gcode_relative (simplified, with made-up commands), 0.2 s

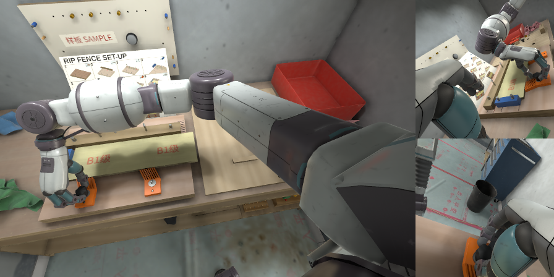R 520 233 85, 0 -1 -100, -86 52 0, 22, tips 21 37 152, 33 80 154, 8 79 153. L 636 513 240, 9 -34 -94, -22 91 -35, 119, tips 21 14 152, 30 -130 154, 6 -130 154. Base. Head -27 54. Camera 144 -32 654, 53 -27 -81, -46 -89 0

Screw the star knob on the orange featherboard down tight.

T1 G91 G1 X0.1 Y0.4 Z-0.4 A0.0 B-0.3 C-19.1 S7.2
T1 M100 (thumb) 0.1 -3.5 1.8
T1 M100 (index) 1.0 0.9 0.9
T1 M100 (middle) 0.6 1.2 0.6
